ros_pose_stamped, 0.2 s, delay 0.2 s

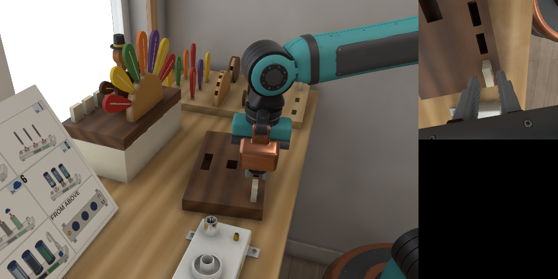R 500 210 95, -1 0 -100, -99 -17 1, 24. Base. Camera 395 855 554, 27 -82 -51, -95 -33 3
pose: {position: {x: 0.5004, y: 0.2103, z: 0.0947}, orientation: {x: 0.764, y: -0.645, z: -0.003, w: 0.002}}
gripper: {position: 0.0239}
base: {forward: 0.0000, left: 0.0000, turn_left: 0.000}

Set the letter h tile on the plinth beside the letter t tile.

pose: {position: {x: 0.4981, y: 0.1136, z: 0.1122}, orientation: {x: 0.758, y: -0.652, z: 0.007, w: 0.010}}
gripper: {position: 0.0280}
